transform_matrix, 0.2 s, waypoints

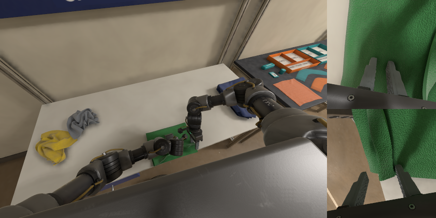R 322 -273 855, -40 -3 -91, 91 8 -40, 50. L 382 -115 846, 47 3 -88, -88 -7 -47, 19. Base. Head -14 54. Camera 120 -18 1604, 56 -14 -81, -25 -97 0
right matrix: -0.081 0.912 -0.403 0.322 0.997 0.075 -0.031 -0.273 0.002 -0.404 -0.915 0.855; gripper: 0.050
left matrix: 0.079 -0.880 0.469 0.382 -0.997 -0.071 0.035 -0.115 0.003 -0.470 -0.883 0.846; gripper: 0.019
base: 0.000 0.000 0.000
head: -0.248 0.950

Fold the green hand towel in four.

right matrix: -0.080 0.911 -0.404 0.314 0.997 0.074 -0.030 -0.273 0.002 -0.405 -0.914 0.855
left matrix: 0.079 -0.880 0.468 0.382 -0.997 -0.071 0.034 -0.115 0.003 -0.470 -0.883 0.845
head: -0.249 0.950
